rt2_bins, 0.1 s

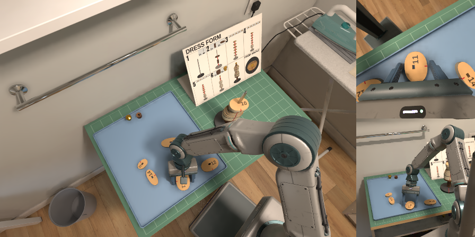R 463 61 22, -33 29 -90, 64 77 2, 72. Camera 432 135 893, 26 -29 -92, -74 -68 1

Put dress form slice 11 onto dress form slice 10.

0 129 128 129 128 128 128 182
